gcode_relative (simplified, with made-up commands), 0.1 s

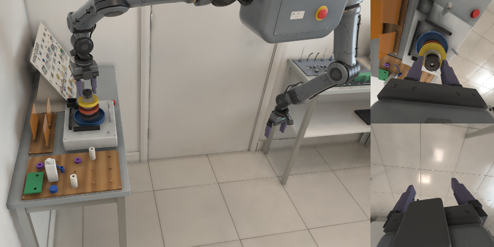R 170 -270 670, 0 0 -100, 11 -99 0, 94. L 303 647 999, 0 0 -100, 8 -100 0, 46. Base. Camera -919 796 1777, 71 -35 -61, -38 -92 8

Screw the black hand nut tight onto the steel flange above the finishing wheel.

T2 G91 G1 X-0.5 Y-0.9 Z-0.5 A0.2 B0.0 C12.8 S45.5
